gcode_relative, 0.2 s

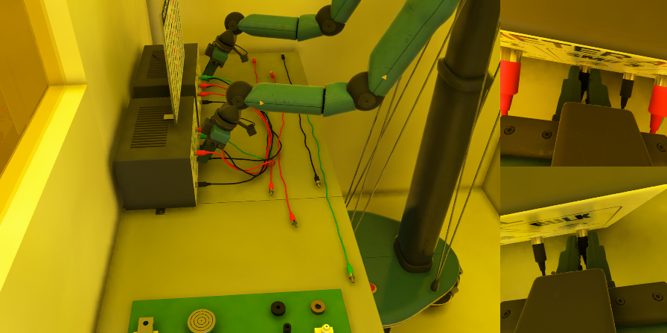R 645 -352 58, 50 0 -87, 0 -100 0, 12. L 648 129 58, 50 0 -87, 0 -100 0, 12. Base. Camera 561 1235 895, -3 -78 -62, -100 6 -2

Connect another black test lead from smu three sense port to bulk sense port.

T1 G91 G1 X1.7 Y0.1 Z-0.1 A0.0 B0.0 C0.0 S24.4
T2 G91 G1 X1.0 Y0.0 Z0.0 A0.0 B0.0 C0.0 S27.3
M100 (base) -0.5 0.0 0.0
